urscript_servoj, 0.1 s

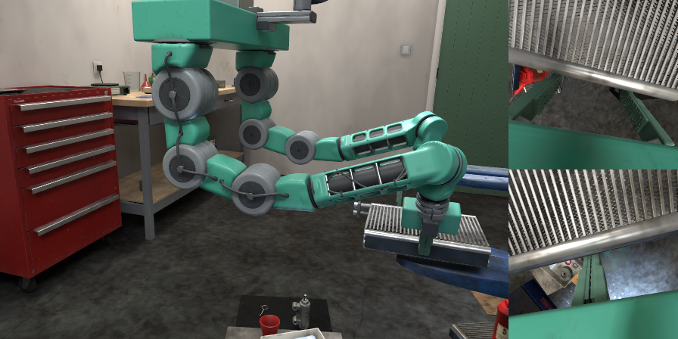R joints -4 3 57 48 148 136 50, 535 -122 413, 0 31 -95, 100 -1 0, 0. L joints -4 2 62 45 146 137 48, 534 130 426, 0 -30 -95, -100 0 0, 104. Torso joints 63. Base. Camera 452 -1038 830, -33 91 -26, 94 34 1
servoj([-0.0727, 0.0567, 1.0012, 0.8423, 2.5853, 2.3660, 0.8674]) # right
rq_move(255) # right
servoj([-0.0625, 0.0419, 1.0796, 0.7866, 2.5556, 2.3955, 0.8293]) # left
rq_move(0) # left
set_torso([0.063])
set_base([0.000, 0.000, 0.0000])

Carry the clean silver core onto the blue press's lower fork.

servoj([-0.0765, 0.2810, 0.8487, 0.7168, 2.6844, 2.2625, 0.9223]) # right
servoj([-0.0620, 0.2733, 0.9140, 0.6707, 2.6663, 2.2914, 0.8834]) # left
